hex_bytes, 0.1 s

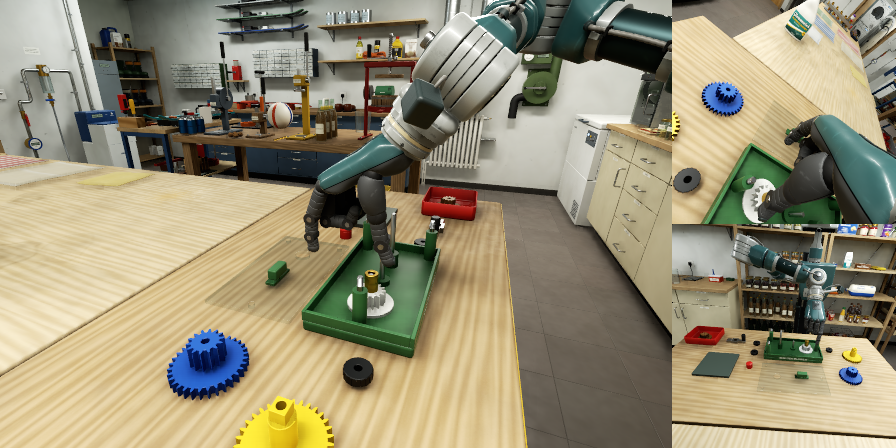R 15 183 377, 0 100 -1, -93 0 38, 55, tips 15 -1 126, 15 94 125, 6 44 74, -10 40 66, -21 40 59. Base. Camera 290, 0 37 93, 100 1 0

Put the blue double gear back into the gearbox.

8DF8D082780080080085E8008008008007CF7FE800800800800800800800800800800800800
